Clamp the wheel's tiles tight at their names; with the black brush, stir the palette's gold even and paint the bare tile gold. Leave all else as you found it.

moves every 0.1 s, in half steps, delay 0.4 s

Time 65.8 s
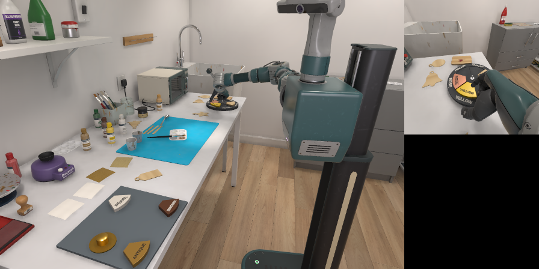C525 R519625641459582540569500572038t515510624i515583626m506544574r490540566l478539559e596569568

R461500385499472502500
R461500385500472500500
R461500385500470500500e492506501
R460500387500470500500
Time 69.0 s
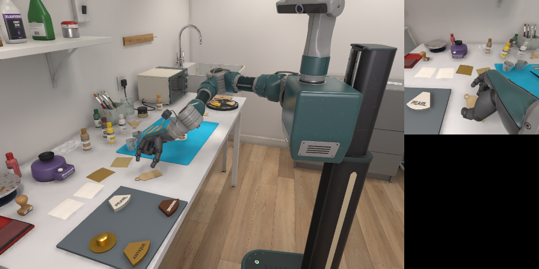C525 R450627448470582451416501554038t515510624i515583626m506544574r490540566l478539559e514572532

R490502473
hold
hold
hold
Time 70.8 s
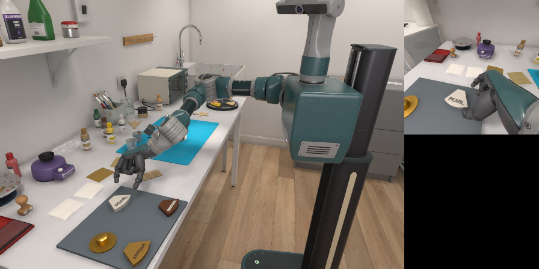C525 R441629425477582448409500542040t515509624i515585626m506544574r490540566l478539559e506574516

R497528490
R501518496
hold
hold
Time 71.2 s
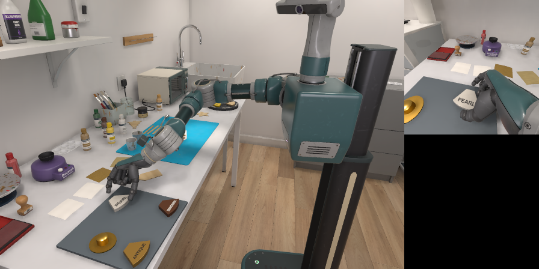C525 R438635418477582448409501541047t515505624i515589626m506544574r490540566l478539559e504577508

hold
hold
Rt500503500i500498500
Rt500509500i500493500
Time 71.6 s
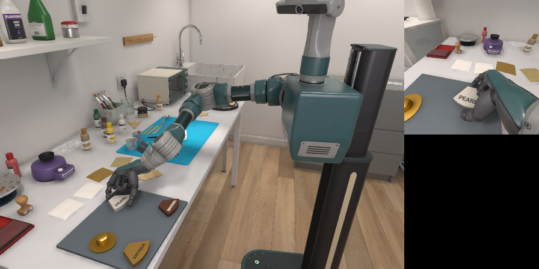C525 R437639417477582448409500541047t515505624i515589626m506544574r490540566l478539559e503580507

Rt500512500i500489500
Rt500511500i500489500
Rt500501500i500499500
Rt501504499i501495499m500500499r500500499l501500499
Rt501509499i501491499m500500497r500500497l501500497
hold
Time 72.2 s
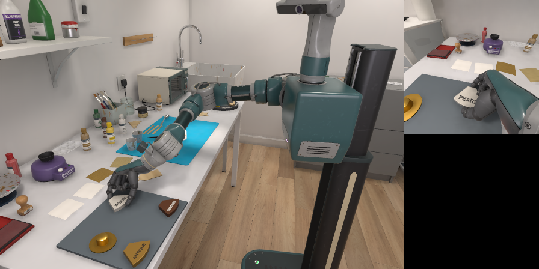C525 R437638417477582448409500541033t515514625i515580626m506544574r490540566l478539559e503580507

R503494500t500511499i500490499m500500497r500500497l501500497
R502466501i501490499m500500497r500500497l501500498
R504438511m500500497l500500498
R515434544502504501500t501511499m500500497r500500497l500500498
R525450579500506500500
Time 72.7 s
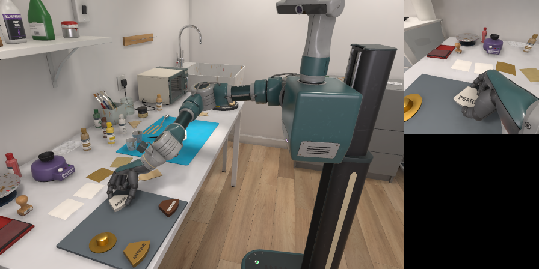C525 R437638417477582448409501541033t515514624i515580625m506544571r490540563l479539556e503580507

R529472604500508500500m500500497r500501497l500501498
R532490614500510500500e547488593
R535500617500510500500m500500497e556492592
R535500617500510500500m500501498r500501499l500501499e563490590
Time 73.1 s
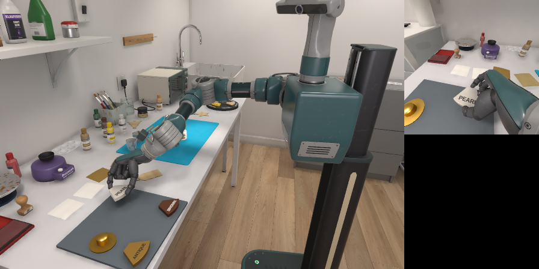C525 R439629421476582448409500542032t515515624i515580625m506544568r490540560l479539554e504574511

R533502615500512500500
R533500615500512500500
R533498615500512500500m500500499r499501499l500501499
R533500615501514498500
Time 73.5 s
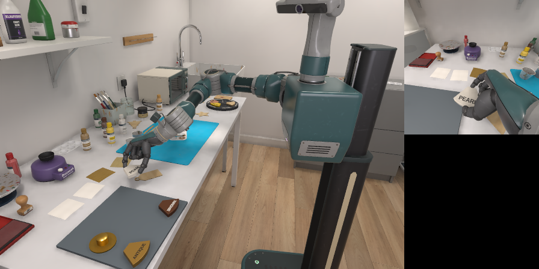C525 R445625448471582450413500549032t515515624i515580625m506544564r490541557l479540552e517570536

R533500615501514498500e585494559
R533500615500514500500e592490557
R533500615500514500500
R533500615500514500500
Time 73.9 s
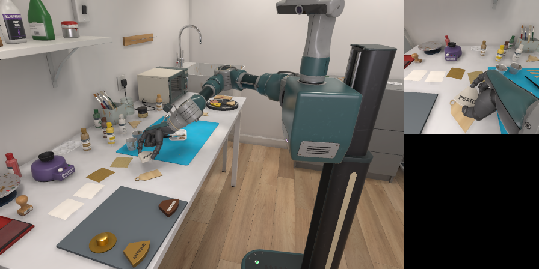C525 R452625473467582453418500557033t515515624i515580625m506545563r490542556l478542551e534570553

R533498615500514500500
R533500615500514500500
R533500615501514498500
R533498615501514498500
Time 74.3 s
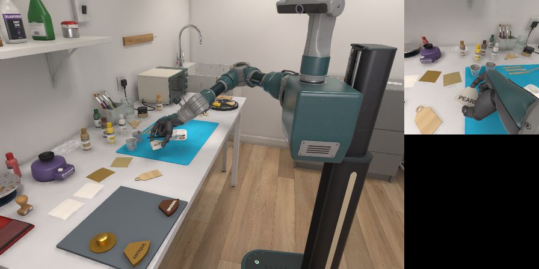C525 R458625499462582456424500565033t515515624i515580625m506545562r490542556l478542551e554569563

R530498616500514500500
R530498616500512500500
R533500615500512500500
R533498615502512501500
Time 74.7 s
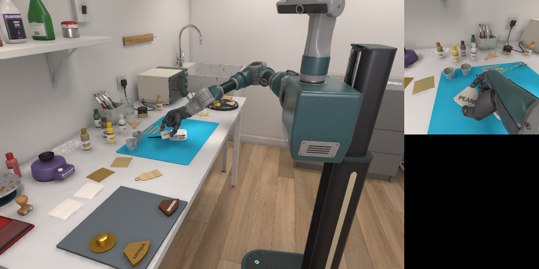C525 R464625521459582460431500572033t515515624i515580625m506545562r490542556l478542551e569569568

R533498615502512501500
R533498615500512500500
R533500615500512500500
R532498614500510500500
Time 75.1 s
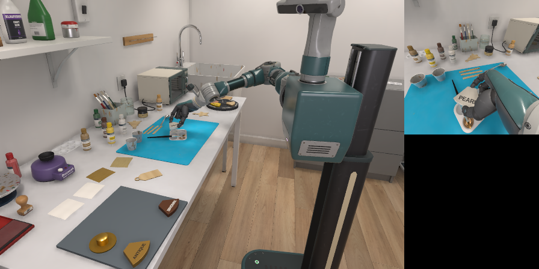C525 R471625549455582464438500579033t515515624i515580625m506545562r490542556l478542551e588569569

R528498599500508500500
R524498578502506501500
R515498544
R505498514
